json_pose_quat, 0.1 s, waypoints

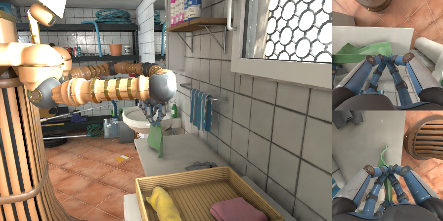R 579 -14 217, 1 0 -100, -65 76 -1, 8, tips 0 -13 179, 13 1 179, -2 15 179, -16 -1 179. L 586 171 213, 1 0 -100, -69 73 -1, 15, tips 0 16 177, 12 0 179, 2 -19 179, -5 1 177. Base. Camera 253 -1242 611, 29 92 -25, 95 -30 -1
{"right": {"position": [0.579, -0.014, 0.217], "rotation": [0.005, -0.345, 0.939, -0.003], "gripper": 0.008, "thumb": [0.000, -0.013, 0.179], "index": [0.013, 0.001, 0.179], "middle": [-0.002, 0.015, 0.179], "ring": [-0.016, -0.001, 0.179]}, "left": {"position": [0.586, 0.171, 0.213], "rotation": [0.005, -0.369, 0.930, -0.002], "gripper": 0.015, "thumb": [0.000, 0.016, 0.177], "index": [0.012, 0.000, 0.179], "middle": [0.002, -0.019, 0.179], "ring": [-0.005, 0.001, 0.177]}, "base": [0.000, 0.000, 0.000]}

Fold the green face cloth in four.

{"right": {"position": [0.606, -0.013, 0.205], "rotation": [-0.001, -0.340, 0.940, -0.001], "gripper": 0.000, "thumb": [0.000, 0.008, 0.166], "index": [-0.016, 0.000, 0.159], "middle": [0.000, -0.016, 0.159], "ring": [0.015, 0.000, 0.159]}, "left": {"position": [0.614, 0.172, 0.201], "rotation": [0.000, -0.366, 0.931, 0.001], "gripper": 0.001, "thumb": [0.000, 0.007, 0.172], "index": [-0.006, 0.000, 0.168], "middle": [0.000, 0.000, 0.168], "ring": [0.010, 0.000, 0.167]}, "base": [0.000, 0.000, 0.001]}
